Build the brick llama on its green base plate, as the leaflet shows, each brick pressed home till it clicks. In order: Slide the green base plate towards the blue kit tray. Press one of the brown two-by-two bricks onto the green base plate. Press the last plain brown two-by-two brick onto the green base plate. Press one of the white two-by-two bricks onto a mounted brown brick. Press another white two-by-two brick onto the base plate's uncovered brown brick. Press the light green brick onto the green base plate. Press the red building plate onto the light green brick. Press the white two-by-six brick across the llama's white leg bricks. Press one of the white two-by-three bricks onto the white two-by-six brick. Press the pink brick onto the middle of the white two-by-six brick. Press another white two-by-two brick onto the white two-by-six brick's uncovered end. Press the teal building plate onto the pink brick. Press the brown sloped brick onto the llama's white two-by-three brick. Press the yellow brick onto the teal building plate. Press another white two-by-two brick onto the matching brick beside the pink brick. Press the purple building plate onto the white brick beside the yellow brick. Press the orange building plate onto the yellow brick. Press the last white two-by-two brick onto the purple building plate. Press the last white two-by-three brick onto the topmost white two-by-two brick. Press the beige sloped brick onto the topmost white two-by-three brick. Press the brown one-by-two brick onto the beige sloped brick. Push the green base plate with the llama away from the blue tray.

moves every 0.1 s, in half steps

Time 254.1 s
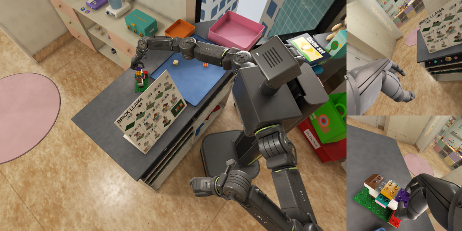C564 R426764468514598484401512490017t514518591i514557591m505538555r491535549l482534544e510705451 L514700271500600500599500489030t513490604i512431605m505463563r492466555l483468550e593687228

Ri501495499r500501498l500501499
Rm500500498l500501499
hold
hold
R502500499
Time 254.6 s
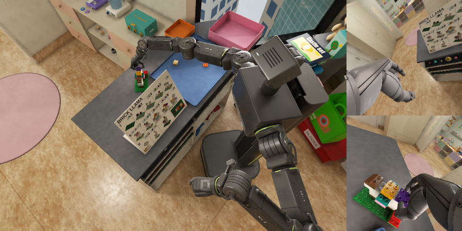C564 R426764468514598484401512490016t514518591i515557591m505538553r491536547l482535543e510705451 L514700271500600500599500489030t513490604i512431605m505463563r492466555l483468550e593687228

R502498499
R499496498501502497500
R502496495499502494500e466498445
R504498494e467502442
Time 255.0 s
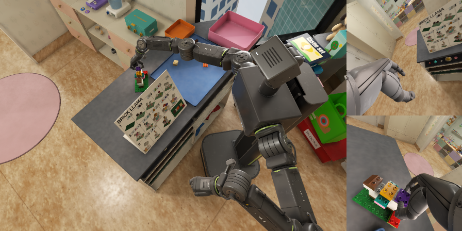C564 R426763468516597483401514491016t514519591i515557591m505537553r491536547l482535543e508704449 L514700272500600500599500489030t513490604i512431605m505463563r492466555l483468550e593687228

R508500492498502494500e479500461
R507500495t500503498i500496499e497502493
R506502498t500502498m500500501e505502507
R506506499t500501498i500498500m500500502r500499501l501499501
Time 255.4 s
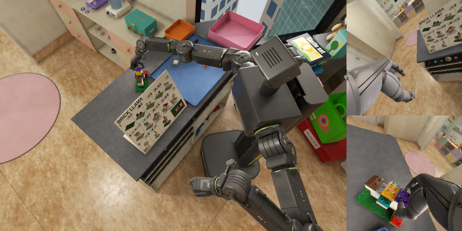C564 R426764467517597483402516492016t515519591i514557591m505537553r491536547l482535543e506704445 L514700271500600500599500489030t513490604i512431605m505463563r492466555l483468550e593687228

R506508499m500500503r500499502l501499502
R506510499t499501499
R506512498i500496499r500500502
Rt499502500i500495499r500500501
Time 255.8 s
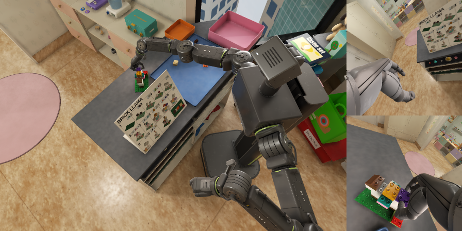C564 R427765467517597483402516492017t514519590i514558591m505537556r492535550l482534545e507705446 L514700271500600500599500489030t513490604i512431605m505463563r492466555l483468550e593687228

R504510500
Rt500503499i501495499m500500499r500500499l500500499
Ri501494499m500500498r500501498
hold
R504508500t500503499m500500498r500501498l500501499
Rl500501499
